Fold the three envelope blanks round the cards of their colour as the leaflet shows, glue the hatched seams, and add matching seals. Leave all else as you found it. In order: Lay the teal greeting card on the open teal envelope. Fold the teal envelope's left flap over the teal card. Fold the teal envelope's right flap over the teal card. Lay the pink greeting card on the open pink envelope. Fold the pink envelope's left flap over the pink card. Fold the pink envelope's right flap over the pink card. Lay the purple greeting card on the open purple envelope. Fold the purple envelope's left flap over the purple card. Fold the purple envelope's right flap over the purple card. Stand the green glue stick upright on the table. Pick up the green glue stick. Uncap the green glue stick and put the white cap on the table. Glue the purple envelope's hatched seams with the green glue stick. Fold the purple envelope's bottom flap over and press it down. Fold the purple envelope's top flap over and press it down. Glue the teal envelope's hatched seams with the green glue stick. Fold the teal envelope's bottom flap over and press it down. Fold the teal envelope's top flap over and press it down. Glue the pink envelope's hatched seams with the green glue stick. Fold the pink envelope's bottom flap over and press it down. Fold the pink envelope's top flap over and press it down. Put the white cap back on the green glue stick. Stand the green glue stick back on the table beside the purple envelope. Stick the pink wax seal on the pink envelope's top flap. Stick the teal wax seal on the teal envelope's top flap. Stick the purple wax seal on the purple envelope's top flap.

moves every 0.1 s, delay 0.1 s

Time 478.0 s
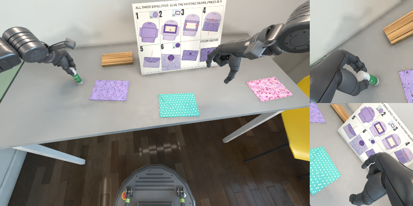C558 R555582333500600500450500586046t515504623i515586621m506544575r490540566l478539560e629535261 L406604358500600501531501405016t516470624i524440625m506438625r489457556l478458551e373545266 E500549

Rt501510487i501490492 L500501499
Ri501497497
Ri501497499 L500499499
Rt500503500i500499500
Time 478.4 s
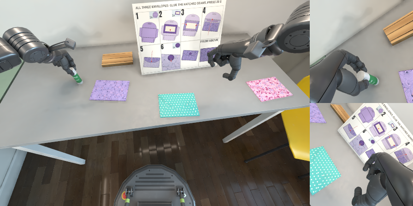C558 R555582333500600500450500586027t516517607i516574608m506544575r490540566l478539560e629535262 L406604358500600501531501405016t516470624i524440625m506438625r489457556l478458551e373546267 E500549

Rt500502500i500497500m500500498r500500499l501500499
Rm500500497r500500497l501500498
Rt500502499i500498499m500500497l501500497 L500499499
Ri500498499m500500497r500500497
Rm500500497r500501497l500500498
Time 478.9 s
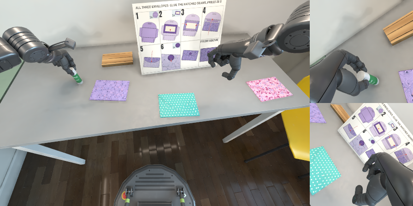C558 R555582333500600500450500586022t516520606i517572607m506544572r490540564l479539558e629535261 L406604358500600501531501405016t516470624i524440625m506438625r489457556l478458551e373545267 E500549

Rt500501500i500499500m500500497l500501498
Rt501501500
Rt501500501i500502501m500500505r500499505l500499504 Lt501487497i498507498m500506498
Rr500499505 Lt500497500i500502500m500501500
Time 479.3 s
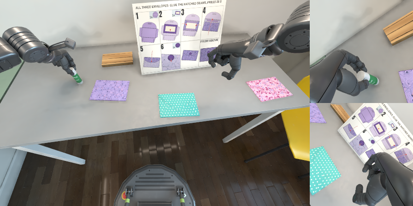C558 R555582333500600500450500586020t517522606i517570607m506544569r490541561l479540555e629535261 L406604358500600501531501405016t516470624i524440625m506438625r489457556l478458551e373545267 E500549

Rl500499504 Lt500501500i500499500m500499500
Lt500501500i500499500m500499500
Lt500501499i500498499m500498499
Lt500502500i500497500m500498500
Lt500507500i500491500m500493500r500501502l500501501
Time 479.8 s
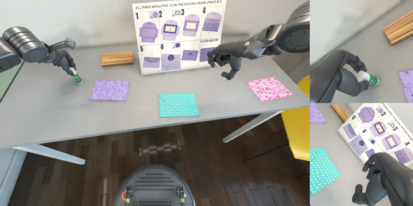C558 R555582333500600500450500586021t517522607i517572608m506544574r490540566l479539560e629535261 L406604358500600501531501405021t515473624i524438625m506436625r489457556l478458551e373545266 E500549

Lt500507500i500490500m500492500r500502506l501502505
Lt500504500i500493500m500494500r500501504l500501504
Lr501502504l501502504
L501494499r500501505l500501504
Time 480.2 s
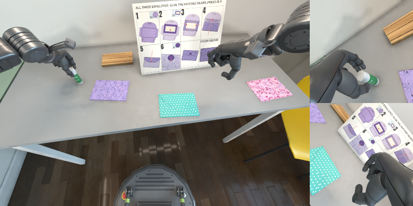C558 R555582333500600500450500586021t517522607i517572608m506544574r490540566l479539560e629535261 L406604358500600501531501405036t515479624i524428625m506428625r490459560l478460554e373545266 E500549

L502482498l501501504
L509475496500503500500r500499503l500499503
L527483490501508500500r500500502l501500502
L543493485502512499500
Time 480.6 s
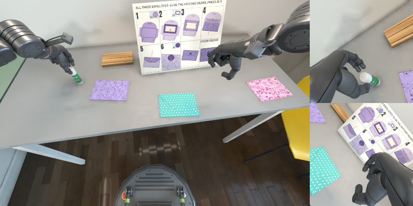C558 R555582333500600500450500586021t517522607i517572608m506544574r490540566l479539560e629535261 L407598357500600501530501404036t515479624i524427625m506428625r490460565l479461559e373544266 E500549

L551500483502515499500r500500501e502499504
L552503483503515499500e505497508
L552503482503515499500
L552504482502516499500
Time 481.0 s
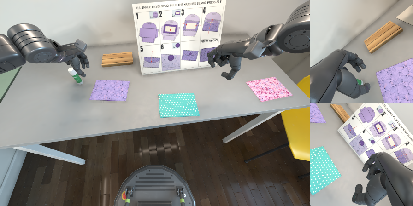C558 R555582333500600500450500586021t517522607i517572608m506544574r490540566l479539560e629535261 L428598351501600504510504401036t515479624i524427625m506428625r490460566l479461560e374543268 E500549

L553504482502516499500
L553503482502515499500
L553503482502515499500e515500521
L553503482503515498500e516499521
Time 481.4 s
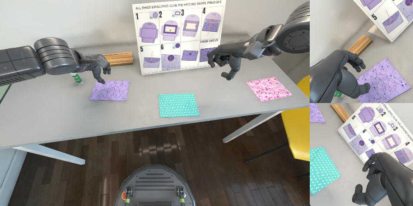C558 R555582333500600500450500586021t517522607i517572608m506544574r490540566l479539560e629535262 L450600344503600507487507401036t515479624i524427625m506428625r490460566l479461560e378545275 E500549

L552503482503516499500e518500522
L551503483502515499500e521502524
L552504482502515499500e524504525
R500498498500502500500 L551503483503515499500e525504524
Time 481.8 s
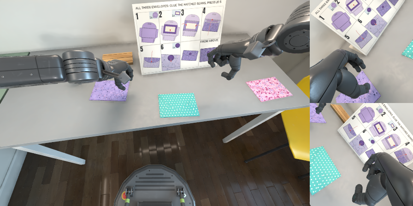C558 R555582333500600500450500586021t517522607i517572608m506544574r490540566l479539560e628535262 L473601337507599510465511407036t515479624i524427625m506428625r490460566l479461560e386544285 E500549

R500495495499509500500 L551502482503516498500e528504523
R500494492498515499500 L551504482502515498500e531505523
R499493491497517499500 L551503483502515499500e534505523
R499493491497518499500 L552503483503515499500e537506522
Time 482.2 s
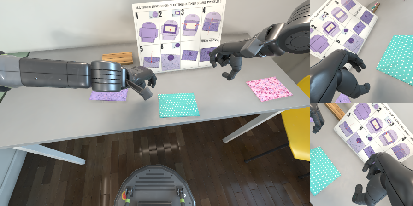C558 R555581331500600498460502592021t517522607i517572608m506544574r490540566l479539560e628533261 L495603330511599511445515418036t515479624i524427625m506428625r490460566l479461560e399546295 E500549

R499494491497517499500 L551503483503515499500e537506519
R499493491497517499500 L551503482503515498500e539505517
R499493490497517499500 L550503483503515498500
R499493492498515499500 L543503485502513499500
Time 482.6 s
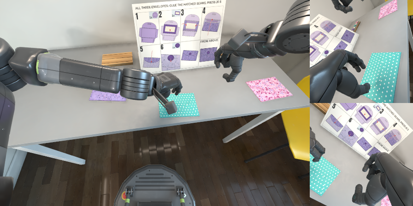C558 R555578327500600494486506599021t517522607i517572608m506544574r490540566l479539560e626530263 L519605322514598512428519433036t515479624i524427625m506428625r490460566l479461560e415548304 E500549

R498495495499509499500 L525500491501508499500
R498498498
L498499499
hold
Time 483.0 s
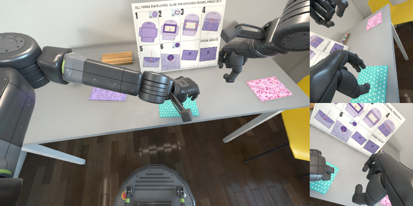C558 R555577325500600492500508600021t517522607i517572608m506544574r490540566l479539560e624527265 L531606318517598512420520443036t515479624i524427625m506428625r490460566l479461560e425549307 E500549

hold
hold
L498499500
hold
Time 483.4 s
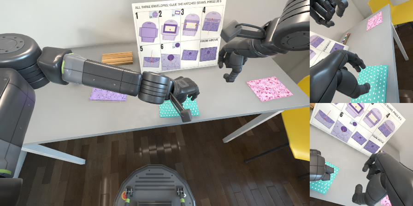C558 R555577325500600492500508600021t517522607i517572608m506544574r490540566l479539560e624527265 L531606318517598512421521443036t515479624i524427625m506428625r490460566l479461560e425550307 E500549

hold
hold
Lt501500500i500499500
Lt520490500i501485500m500492502r500500502
Lt544470490i502463495m500469503r499499521l500500509
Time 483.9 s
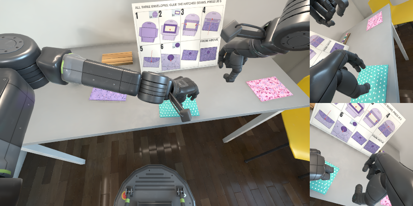C558 R555577325500600492500508600021t517522607i517572608m506544574r490540566l479539560e624527265 L530606318517598512421521443036t516478624i524427625m506428625r490460566l479461560e424550306 E500549

Lt550450474i502445483m499448497r496468550l495488534
Lt531438459i501446473m498438482r492415542l486451543
Lt503444457i500468480m498451476r493398508l480423520
Lt487464472m499477485l484432495
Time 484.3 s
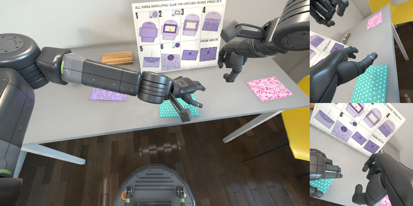C558 R555577325500600492500508600021t517522607i517572608m506544574r490540566l479539560e624527265 L530606318517598512421521443041t573422593i526366606m505367618r484406622l470435603e424550306 E500549

Lt492488491i500496496m499491492r500480489l492468488
Lt494500503i501503503m500510508r501502501l499492494
Lt494509512i502511509m500557519r503539519l502510507
Lt485515516i502523518m501600494r506585501l510551510
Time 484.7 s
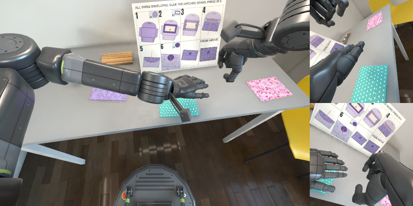C558 R555577325500600492500508600021t517522607i517572608m506544574r490540566l479539560e624527265 L530606318517598512421521443026t560401578i527361602m504358612r483365606l459385593e424550306 E500549

Lt476519514i502527517m501592451r507594460l518577483
Lt479512507m504550439r504562443l516563456
Lt487509505m502510463r502518453l512528456
Lt496503500m499501492
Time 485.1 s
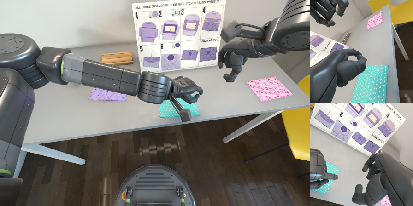C558 R555577325500600492500508600021t517522607i517572608m506544574r490540566l479539560e624527265 L530606318517598512421521443000t535418594i529389621m506460570r490464571l477463569e424550306 E500549

Lt499503501m500500496r500499493
Ll500500498 B500499500
Lt500501500 B502493500
Lt499501500l500500498 B504484500
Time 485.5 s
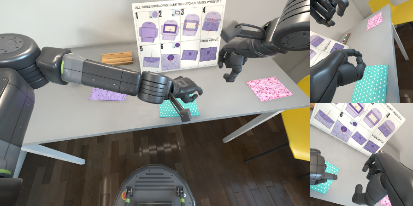C558 R555577325500600492500508600021t517522607i517572608m506544574r490540566l479539560e624527265 L530606318517598512421521443000t533422595i529390621m506460564r490463559l478464558e424550306 E500549

B507473500
Ll501500498 B509464500
Ll501499499 B511456500
B512448500
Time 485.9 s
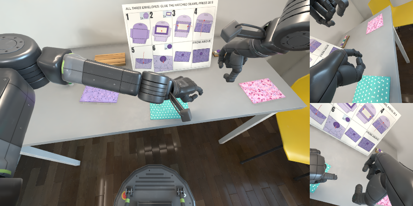C558 R556577325500600492500508600021t517522607i517572608m506544574r490540566l479539560e623527264 L531606319517598512421521443000t532422595i529390621m506460564r490463559l478464556e423550306 E500549

Ll500499499 B514443500
B515440499
B515439499
B515439500
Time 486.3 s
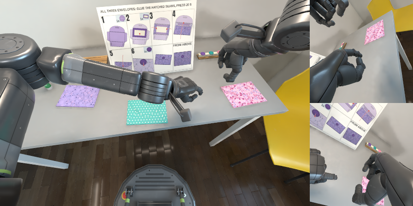C558 R555577325500600492500508600021t517522607i517572608m506544574r490540566l479539560e621527264 L530606318517598512421521443000t532422595i529390621m506460564r490463559l478463555e421550306 E500549

B514441500
B513445500
B512450500
B511458500
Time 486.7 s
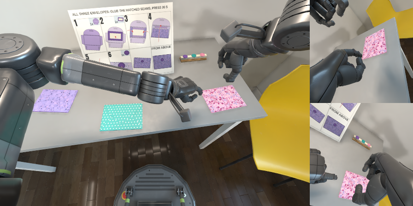C558 R555577325500600492500508600021t517522607i517572608m506544574r490540566l479539560e621527264 L530606318517598512421521443000t532422595i529390621m506460564r490463559l478463555e421550306 E500549

B508466499
B506475500
B504485500
hold
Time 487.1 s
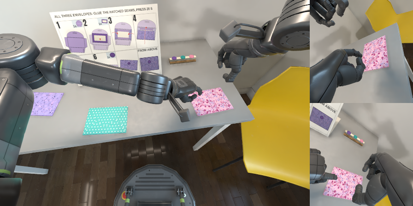C558 R554577325500600492500508600021t517522607i517572608m506544574r490540566l479539560e622527265 L529606318517598512421521443000t532422595i529390621m506460564r490463559l478463555e422550306 E500549

hold
hold
hold
hold
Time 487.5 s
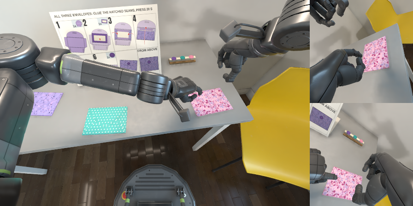C558 R555576325500600492500508600021t517522607i517572608m506544574r490540566l479539560e625527265 L530606318517598512421521443000t532422595i529390621m506460564r490463559l478463555e424550306 E500549

hold
hold
L498498499
hold
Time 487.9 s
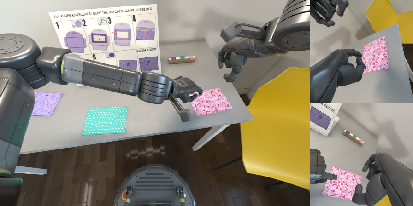C558 R555577325500600492500508600021t517522607i517572608m506544574r490540566l479539560e624527265 L530606318517598512421521443000t532422595i529390621m506460564r490463559l478463555e424550306 E500549

hold
R498507518501498500500
R497515538502496500500
R497520547502495500500
